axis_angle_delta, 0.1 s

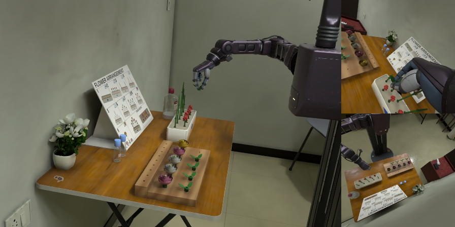R 442 -290 244, 1 16 -99, 92 38 7, 0, tips 14 29 105, 14 48 105, 5 37 58, -8 34 52, -18 33 47. Base. Camera 419 1238 616, 9 -95 -31, -99 -11 7

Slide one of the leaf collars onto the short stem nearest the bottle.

position: 2.1 -5.2 2.1; rotation: -0.66 0.32 0.68 0.7; gripper: 0.0; thumb: 0.1 0.4 -0.1; index: 0.1 -0.4 -0.1; middle: 0.0 0.0 0.0; ring: 0.0 0.0 0.0; little: 0.0 0.0 0.1
base: 0.0 0.0 0.0
